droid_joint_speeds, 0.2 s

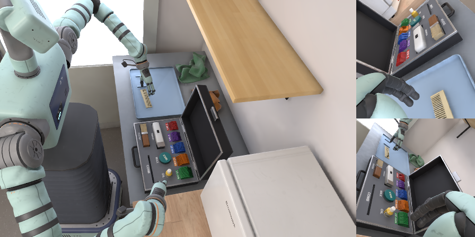R joints 25 54 6 110 129 -111 0, 420 -291 242, 3 10 -99, 35 93 11, 50, tips 13 8 105, 18 70 106, 3 71 105. L joints 22 90 -48 116 106 -32 -26, 366 331 76, 0 1 -100, -60 80 1, 59, tips 13 -4 105, 18 -75 105, 3 -75 105. Torso joints 289. Base. Camera 381 -592 1061, 11 60 -79, 99 -3 12

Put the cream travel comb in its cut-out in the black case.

[0.00, 0.00, 0.00, 0.00, 0.00, 0.00, 0.00, 0.39, 0.000, 0.000, 0.000, 0.000, 0.000, 0.000, 0.000, 0.000, 0.000, -0.17, 0.11, 0.01, 0.45, -2.55, 0.28, 3.23, 0.27, 0.000, 0.000, 0.000, 0.000, 0.000, 0.000, 0.000, 0.000, 0.000, 0.000, 0.000, 0.000, 0.00]
